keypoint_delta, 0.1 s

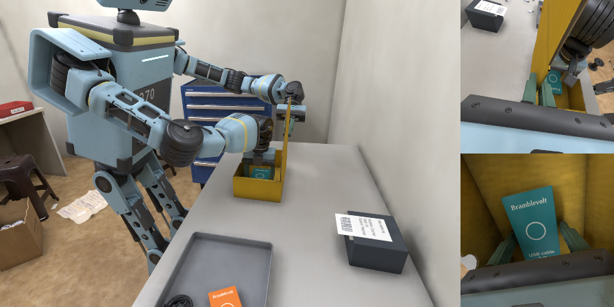R 87 497 800, 0 100 1, 97 0 -26, 80. L 198 351 877, -28 54 -79, -95 -2 32, 6. Base. Camera 518, -2 44 90, 100 5 0

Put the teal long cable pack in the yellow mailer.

R499484499 L500501500506500498494500502 B500500500
